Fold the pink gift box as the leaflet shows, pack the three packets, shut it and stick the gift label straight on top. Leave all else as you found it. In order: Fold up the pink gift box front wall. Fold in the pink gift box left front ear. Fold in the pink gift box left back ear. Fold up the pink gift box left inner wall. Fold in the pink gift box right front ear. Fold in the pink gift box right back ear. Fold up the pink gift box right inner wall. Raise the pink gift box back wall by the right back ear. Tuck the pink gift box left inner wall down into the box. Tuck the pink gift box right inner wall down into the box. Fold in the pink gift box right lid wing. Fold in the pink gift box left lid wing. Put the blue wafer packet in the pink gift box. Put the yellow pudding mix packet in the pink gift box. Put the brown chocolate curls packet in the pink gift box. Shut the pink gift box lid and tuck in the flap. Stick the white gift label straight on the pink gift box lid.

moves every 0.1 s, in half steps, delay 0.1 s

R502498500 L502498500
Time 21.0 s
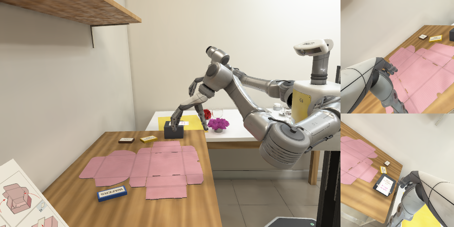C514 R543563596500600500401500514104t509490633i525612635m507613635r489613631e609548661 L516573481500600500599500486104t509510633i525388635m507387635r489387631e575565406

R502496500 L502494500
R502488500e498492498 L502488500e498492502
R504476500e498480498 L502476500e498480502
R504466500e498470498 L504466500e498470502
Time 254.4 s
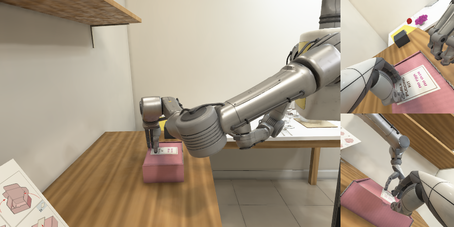C514 R515594493430571503429430502016t516534634i525566635m507567635r489567631e628599552 L479599494499600500514501401034t514475635i525425635m507424635r489425631e516546389

R506484540i500503500r500503500 L526482498499500486500
R508480547t499496500i500504500m500504500r500504500e510484541 L548484498t500499500m500499500
R510480547t500498500m500503500r500503500e510482543 L558498497m500502499
R508480545t499495500i500505500m500505500r500505500e510482539 L538516497m500503499
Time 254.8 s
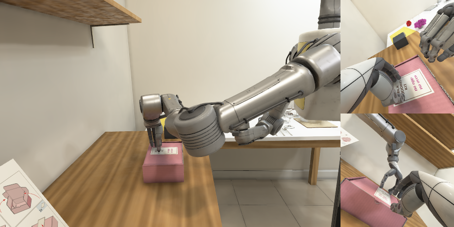C514 R515592500430571503429430502023t515531634i525570635m507570635r489571631e630597558 L484597494506600500514499401040t514478634i525423635m507420636r489422632e516545388

R506480546t500498500i500502500m500502500r500502500e511482537 L514522499
R506480548t499495500i500505500m500504500r500504500e512480539 L502516502
R506482548t500498500i500502500m500502500r500502500e512480539 L504502500t500502499i500498500m500497500r500498500
R506482546t499495500i500505500m500505500r500505500e511480537 L512488497m500496501
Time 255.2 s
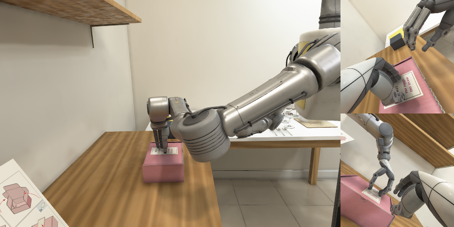C514 R517588510430571503429430502031t515527634i525574635m507574635r489575631e632593566 L489599494506600501514500401037t514476634i525423635m507424634r489422632e518548386

R506482546t500498500i500502500m500502500r500502500e513478537 L528478497m500495501e495488492
R508480545t499495500i500505500m500505500r500504500e513476537 L552482497t500501500m500498501
R508482539t499494500i500506500m500506500r500505500e511478531 L560498497m500500501
R506490522r500505500e505488516 L540518496m500501500
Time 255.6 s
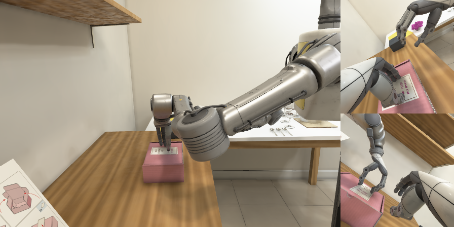C514 R518584520430571502429430502039t514523634i525579635m507579635r489579631e635588574 L494596494506600500514499401042t514478634i525421635m506419635r489421632e518547384

Re500498504 L514524499
L502518498
hold
hold
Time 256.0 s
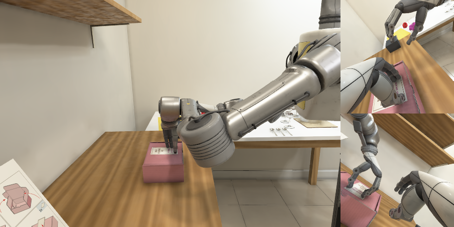C514 R518583523430571503429430502050t513518634i525584635m507584635r489584631e636586576 L499599494506600500514500401041t514478634i525421635m507421634r489421632e520550383

hold
hold
R500500496 Lm500499502
hold
hold
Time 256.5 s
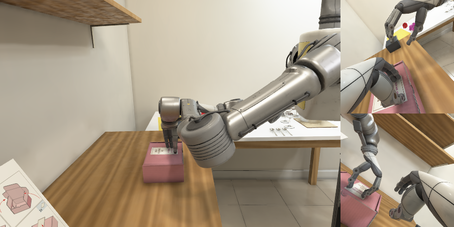C514 R518583523430571503429430502050t513518634i525584635m507584635r489584631e636587576 L499599494505600501514500401041t514478634i525421635m507421634r489421632e520550383

hold
L501468494498500504500t499503500i500496500m499495502r500496500
L503432488499500508500t500502500i500497500r500497500
L505416469499500508500t499505500i500494500m500494500r500494500
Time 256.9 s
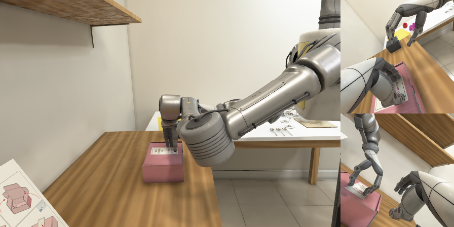C514 R518584523430571503429430502050t513518634i525584635m507584635r489584631e636587576 L499595493503600501514500401045t514479634i525419635m506418636r489419632e519549382

L511426447498500504500t500501500i499499500m500500499r500499500
L512434431500500502500t499504500i499496500m500498499r500496500
L510444429t500501500i500499500m500500499r500499500
L507462447t499505500i500495500m500496499r500495500
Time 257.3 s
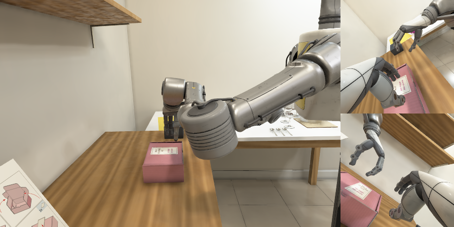C514 R518583522430571503429430502050t513518634i525584635m507584635r489584631e636587576 L501580482500600501514501401052t513483634i525415635m506415636r489415632e519540372

L505478469
L503490488m500497500
hold
hold
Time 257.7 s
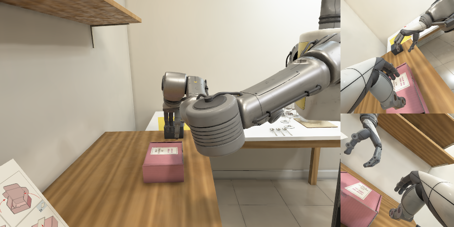C514 R518583522430571503429430502050t513518634i525584635m507584635r489584631e636587576 L501576476500600500514500401059t513487634i525411635m506412635r489411632e521535365

hold
hold
hold
hold
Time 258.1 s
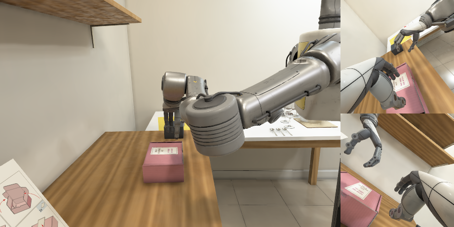C514 R518583522430571503429430502050t513518634i525584635m507584635r489584631e636587576 L501576476500600500514500401059t512487634i525411635m506412635r489411632e521535365

hold
hold
hold
hold
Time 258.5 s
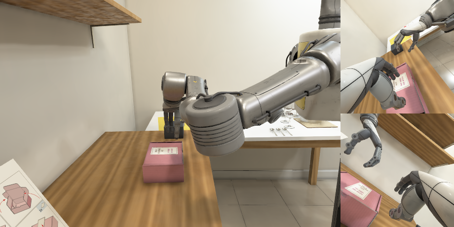C514 R518583522430571503429430502050t513518634i525584635m507584635r489584631e636587576 L501576476500600500514500401059t512487634i525411635m506412635r489411632e521535365

done
